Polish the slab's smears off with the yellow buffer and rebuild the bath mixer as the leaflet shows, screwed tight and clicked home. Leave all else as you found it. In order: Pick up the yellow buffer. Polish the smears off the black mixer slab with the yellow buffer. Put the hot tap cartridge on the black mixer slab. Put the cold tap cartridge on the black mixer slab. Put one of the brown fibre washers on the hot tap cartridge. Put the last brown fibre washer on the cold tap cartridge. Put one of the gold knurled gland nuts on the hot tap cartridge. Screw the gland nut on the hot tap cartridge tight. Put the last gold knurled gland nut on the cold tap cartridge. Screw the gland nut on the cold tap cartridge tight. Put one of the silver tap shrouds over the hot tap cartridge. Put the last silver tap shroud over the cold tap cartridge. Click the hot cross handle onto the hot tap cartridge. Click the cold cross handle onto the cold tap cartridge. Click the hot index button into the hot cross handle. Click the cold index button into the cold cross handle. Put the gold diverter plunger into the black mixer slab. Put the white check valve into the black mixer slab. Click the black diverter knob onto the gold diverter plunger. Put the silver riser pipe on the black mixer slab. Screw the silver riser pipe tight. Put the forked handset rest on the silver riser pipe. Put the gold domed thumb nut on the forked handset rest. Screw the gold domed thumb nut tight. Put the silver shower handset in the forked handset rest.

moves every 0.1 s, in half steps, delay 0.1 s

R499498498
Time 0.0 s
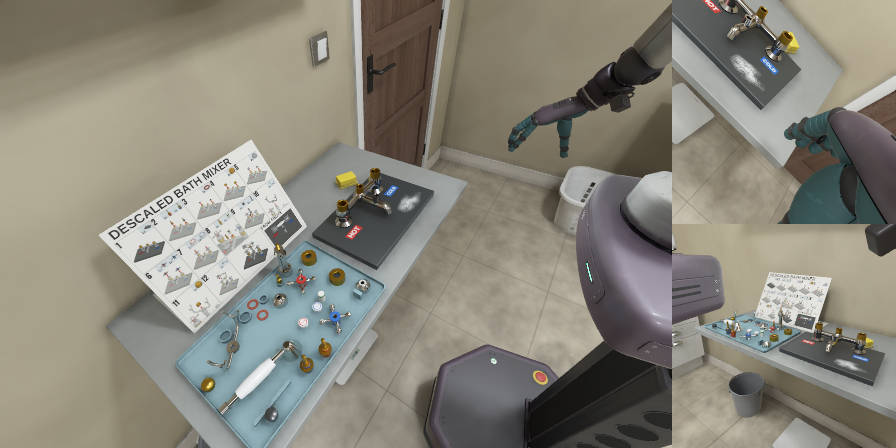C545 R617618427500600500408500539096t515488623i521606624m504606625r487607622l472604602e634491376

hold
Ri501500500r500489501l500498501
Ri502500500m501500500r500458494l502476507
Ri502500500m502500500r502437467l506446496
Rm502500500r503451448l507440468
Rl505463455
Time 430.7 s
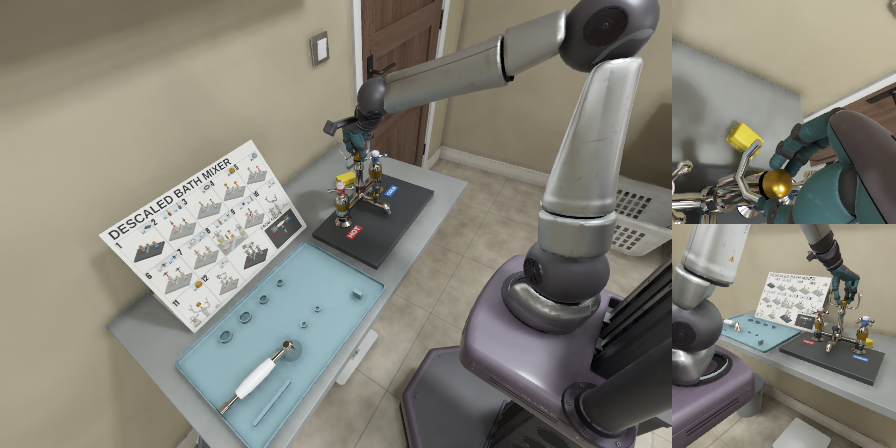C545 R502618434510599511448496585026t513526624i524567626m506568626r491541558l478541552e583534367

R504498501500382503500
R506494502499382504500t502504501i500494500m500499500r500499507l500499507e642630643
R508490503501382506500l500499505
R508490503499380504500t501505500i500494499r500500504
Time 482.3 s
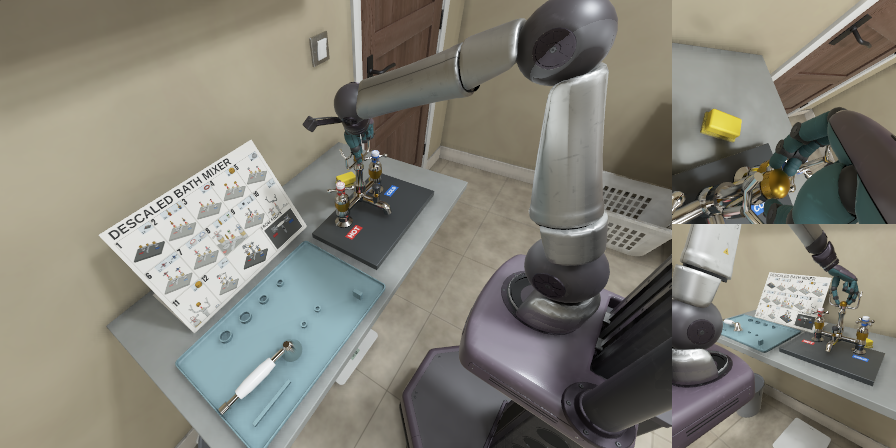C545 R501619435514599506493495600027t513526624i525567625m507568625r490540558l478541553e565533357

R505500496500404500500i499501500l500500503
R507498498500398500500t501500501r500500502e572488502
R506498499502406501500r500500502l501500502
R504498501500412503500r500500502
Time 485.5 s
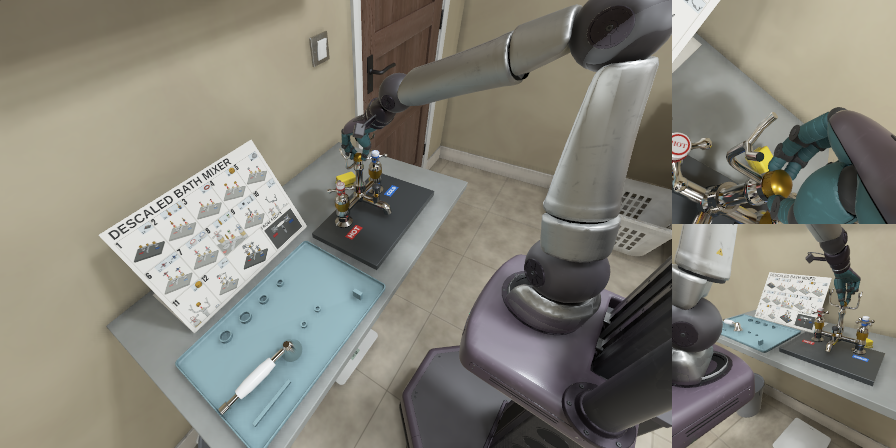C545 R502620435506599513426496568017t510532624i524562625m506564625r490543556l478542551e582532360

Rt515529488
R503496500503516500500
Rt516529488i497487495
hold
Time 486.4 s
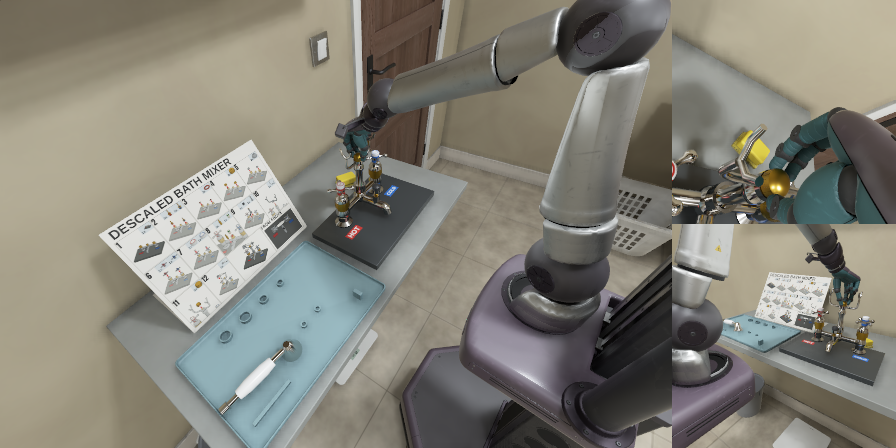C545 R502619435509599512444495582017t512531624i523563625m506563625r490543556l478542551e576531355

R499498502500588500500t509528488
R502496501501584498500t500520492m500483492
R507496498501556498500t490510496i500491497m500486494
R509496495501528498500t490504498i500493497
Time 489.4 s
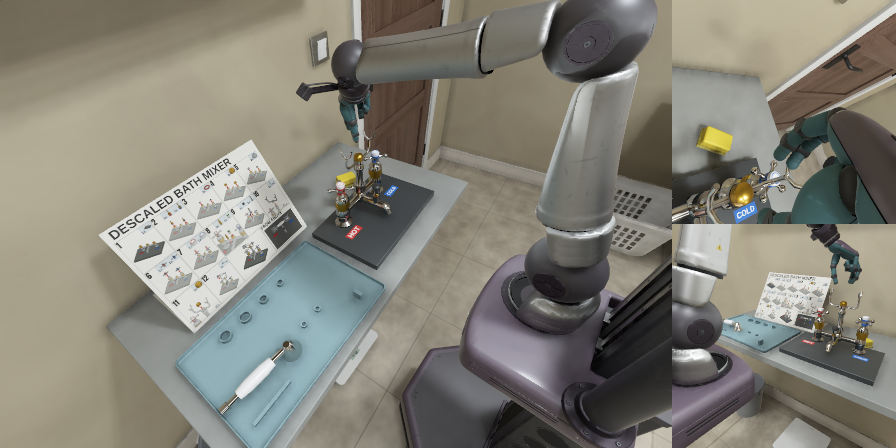C545 R499598432513599507483495598045t515517624i523577625m506577625r490541566l479539559e570530351

R443504433493426502500
R436522425493420502500
R432530422495418504500
R429536419495418504500e512502520
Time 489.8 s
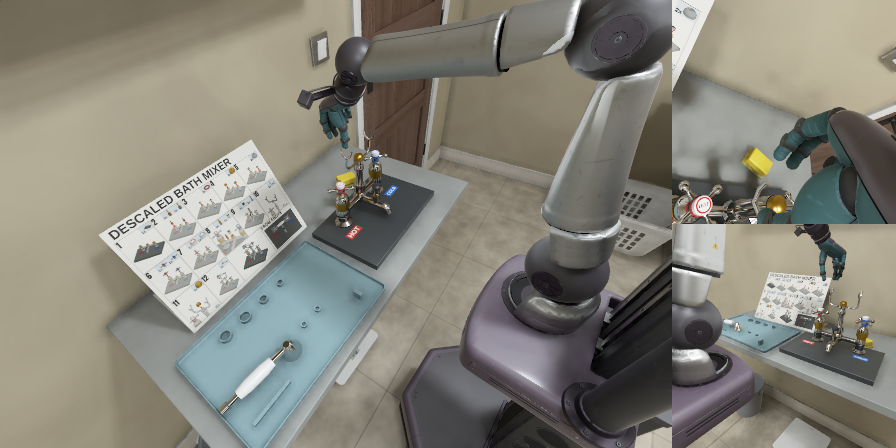C545 R488599420509599508443499582045t515517624i523577625m506577625r490541566l479539559e574529348

R428538416492418504500
R430538418492418504500
R430536418492418504500
R432538414492418504500
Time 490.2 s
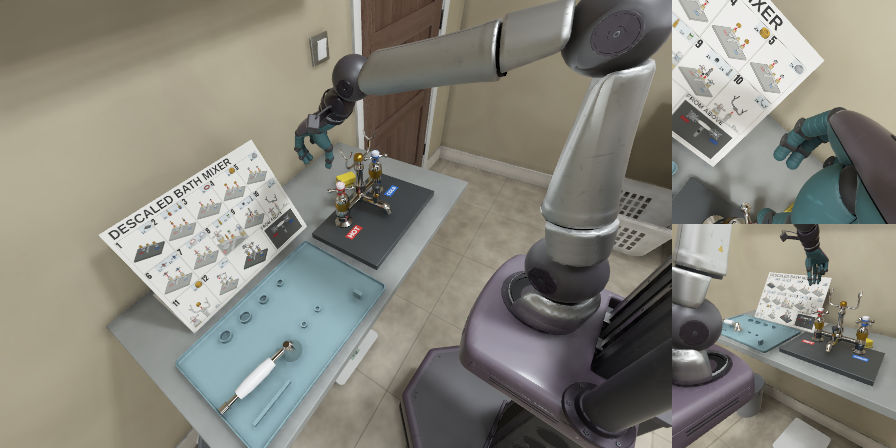C545 R476605407504600507412500547045t515517624i523577625m506577625r490541566l479539559e575530352

R435538414492418504500
R439538412492418504500
R445538411492418504500
R450536408492416504500
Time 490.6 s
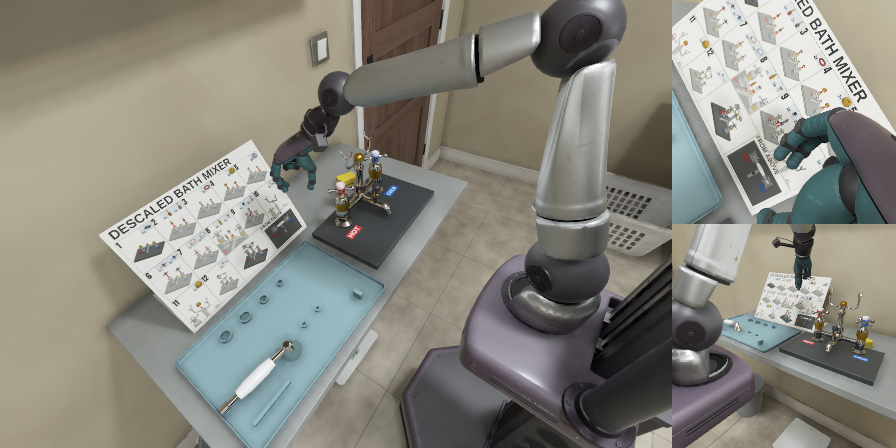C545 R464612392500600504400500501045t515517624i523577625m506577625r490541566l479539559e573534365

R456536407492416504500
R458536407494418501500
R462538405497418498500
R465538402498418493500
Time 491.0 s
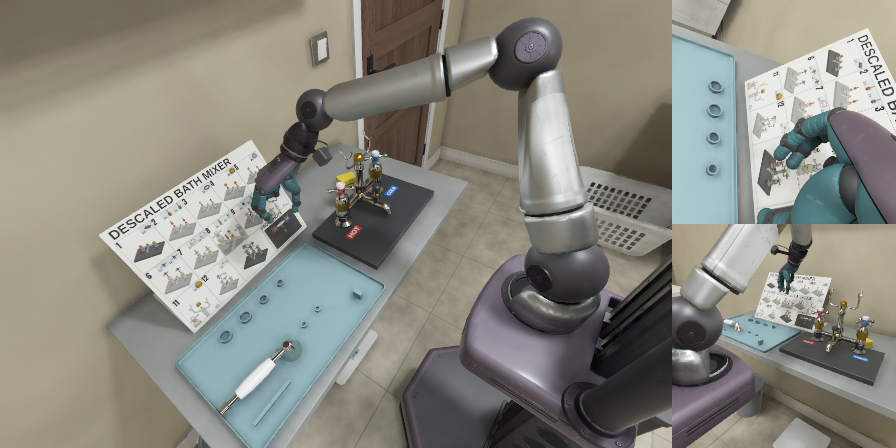C545 R456618376498600500411498454045t515517624i523577625m506577625r490541566l479539559e566545381

R469538400498418493500
R474538399498418493500
R480538396499418494500
R485538395501418493500e395576489
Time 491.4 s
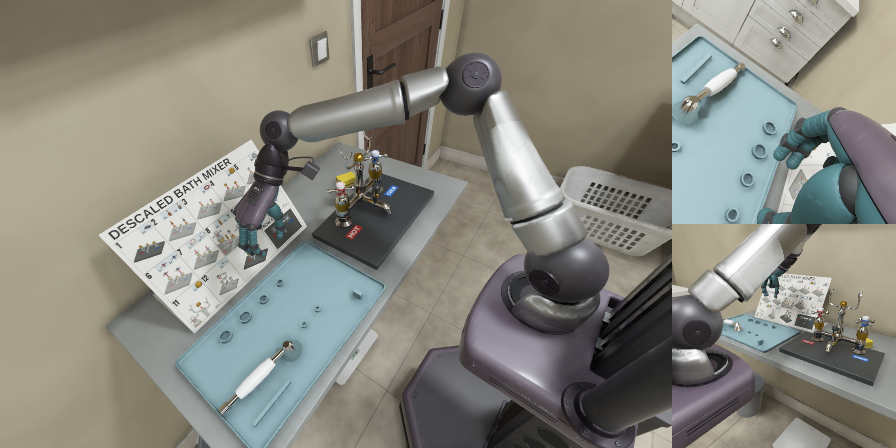C545 R450625359503600499443501418045t515517624i523577625m506577625r490541566l479539559e551557387

R489538393501418493500
R492538393501420493500
R493538391501420493500
R495538389501418493500
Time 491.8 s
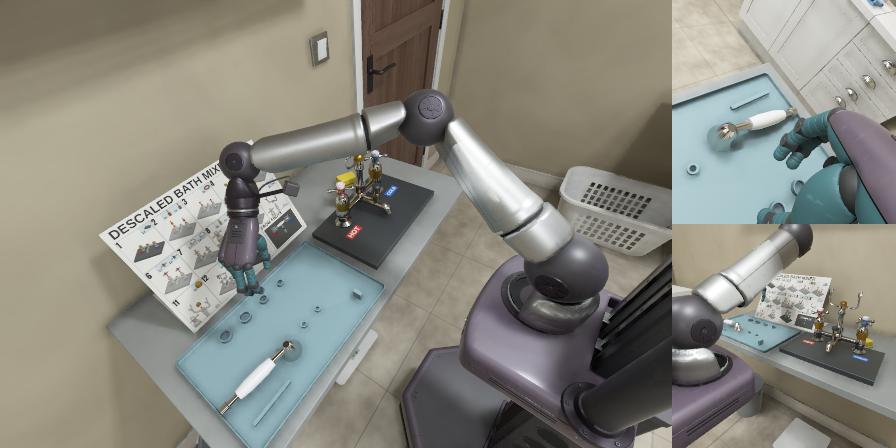C545 R448632341507600502488503401045t515517624i523577625m506577625r490541566l479539559e533569384

R496538391501418493500
R496538391501418493500
R498536392499420492500
R498534398499420492500
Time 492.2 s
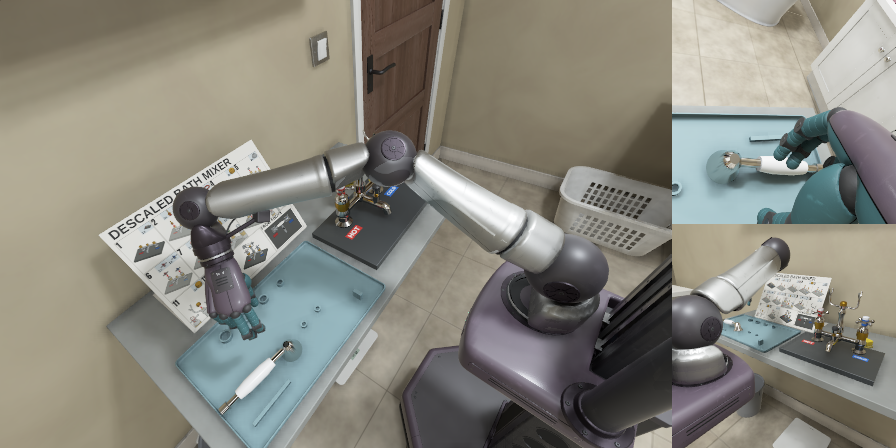C545 R447638323509599506536502407045t515517624i523577625m506577625r490541566l479539559e516580369

R499536410501424493500
R500544434501446496500
R502550458
R503540482
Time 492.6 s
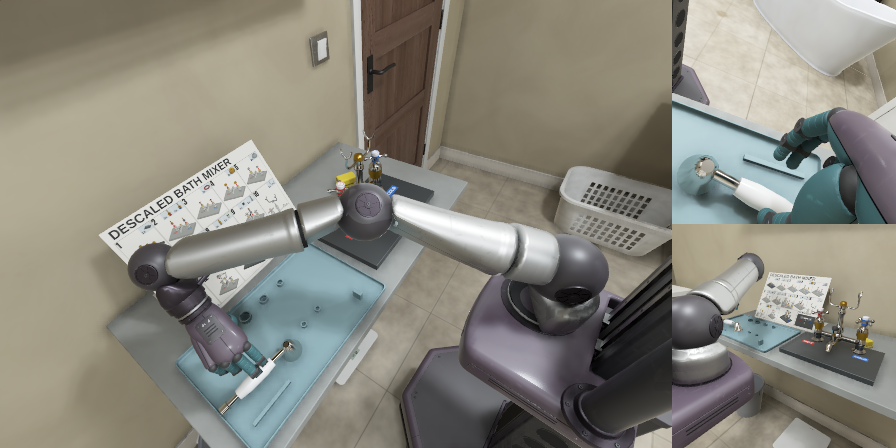C545 R446645308510599510569500428045t515517624i523577625m506577625r490541566l479539559e504591347

hold
hold
hold
hold
R503498500
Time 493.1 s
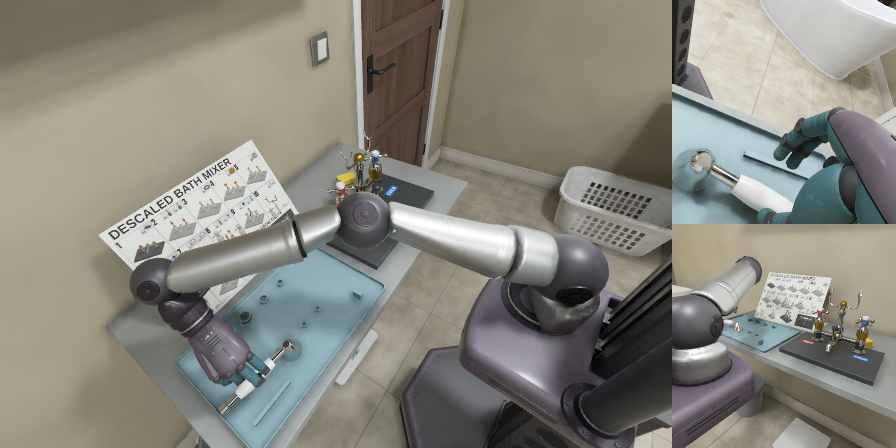C545 R446649307510599510570500429045t515517624i523577625m506577625r490541566l479539559e503594345

R503502500
R504520498
R506542499
R506558499
R504560501
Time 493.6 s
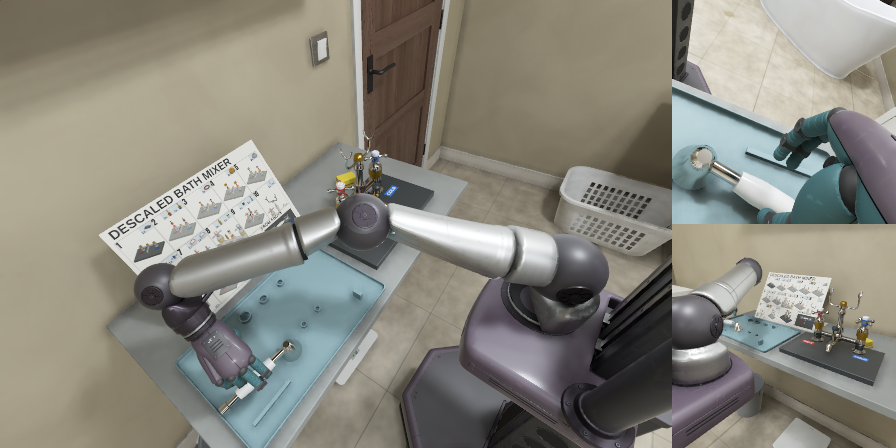C545 R446654307510599510570500429045t515517624i523577625m506577625r490541566l479539559e503595345

R503550500
R503538500
R503520500
hold
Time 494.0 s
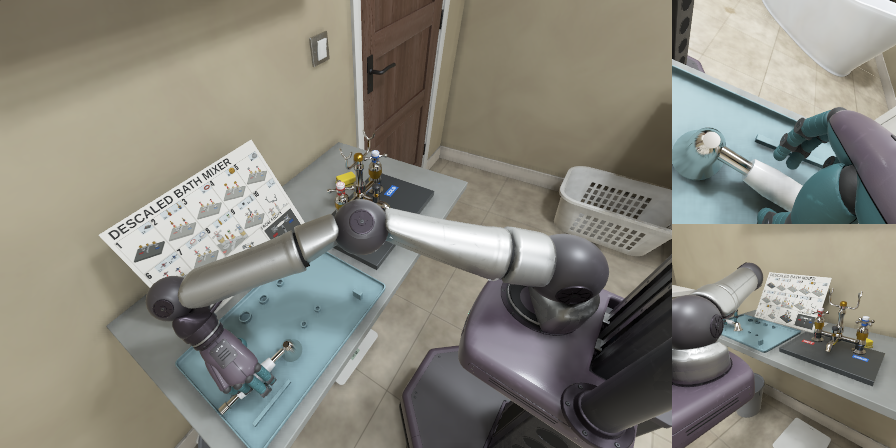C545 R446662307510599510570500429045t515517624i523577625m506577625r490541566l479539559e502599346

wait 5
R504496501
hold
hold
hold
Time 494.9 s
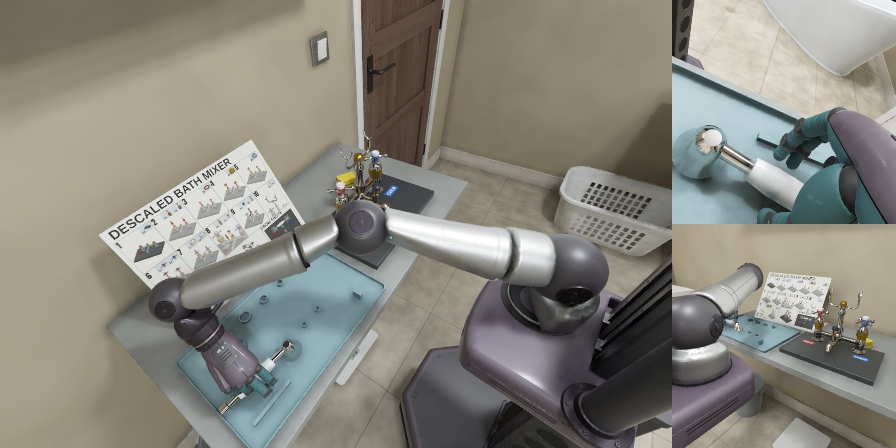C545 R447663307510599510570500429045t515517624i523577625m506577625r490541566l479539559e502599346

Rt500506500i500495500m500495500
hold
Rm500495500
Rt500504500i500496500m500495500
